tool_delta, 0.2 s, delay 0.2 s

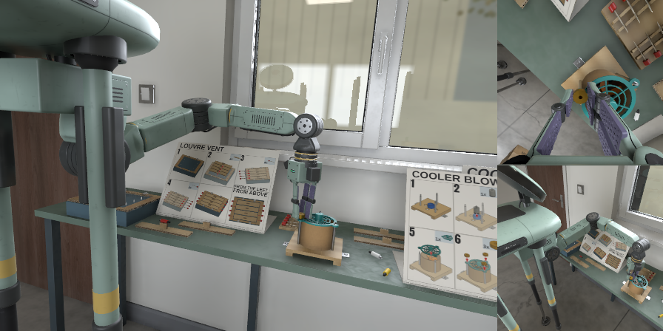R 166 259 822, 0 100 0, 87 0 49, 23. Base. Camera 1114, 1 16 99, 100 -6 0

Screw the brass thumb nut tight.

R501499500500500609492 B500500500
